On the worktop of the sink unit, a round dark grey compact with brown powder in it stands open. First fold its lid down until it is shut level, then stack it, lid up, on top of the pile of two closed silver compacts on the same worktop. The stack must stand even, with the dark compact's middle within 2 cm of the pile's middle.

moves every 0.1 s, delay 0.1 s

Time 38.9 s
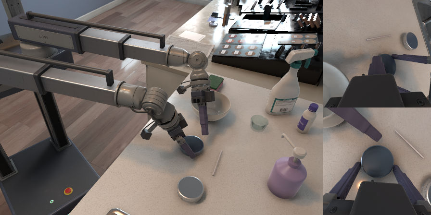C540 R525666399544589514530500405080e474610398 L540658405511575435444450433000e509610454

hold
R499498500500500500504
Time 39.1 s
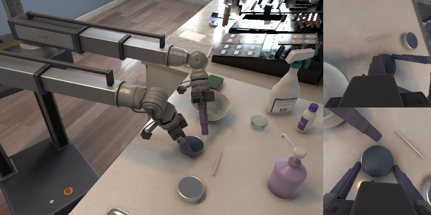C540 R525666399544589513530500405078e474610398 L540658405511575435444450433000e509610454

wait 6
R499496500 L499496500
R499490500e501491499 L499490500e500491500
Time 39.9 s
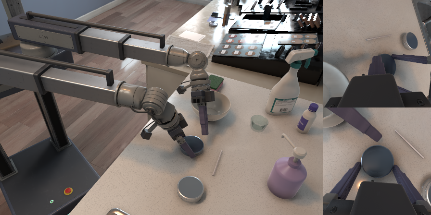C540 R525666399544589514530500405078e474610398 L540658405511575435444450433000e509610454

R499483500e501485500 L499483500e500485500
R499481500e500483499 L498480500e500483500
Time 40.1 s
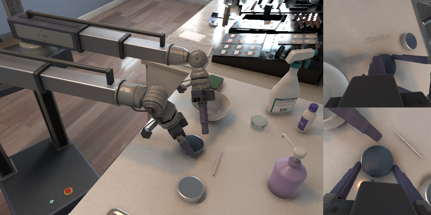C540 R526664399543589514530500405078e474607398 L540655405511575435444451433000e509607454

R499485500e500487499 L498485500e500487500
hold
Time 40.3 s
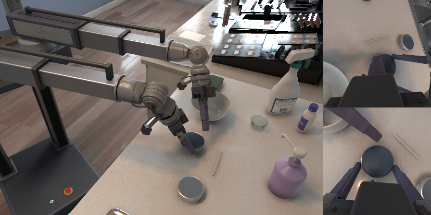C540 R526660399543589513530500405078e474604398 L539652405511575435444450433000e509604454

hold
hold
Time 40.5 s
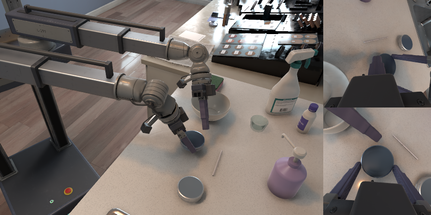C540 R526660399543589514530500405078e474604398 L539652405511575435445451433000e509604454

R497495488501503497500
R495492474502507494500
